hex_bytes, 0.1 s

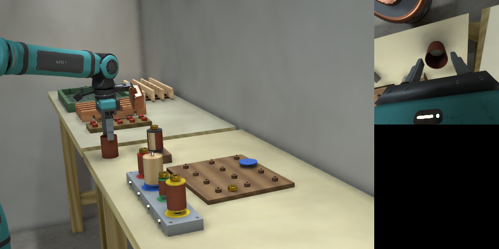R -282 440 1713, 0 100 0, -33 0 94, 67. Camera 517, -1 24 97, 100 5 0

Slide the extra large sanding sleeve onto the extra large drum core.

7FF7FE82D800800800637
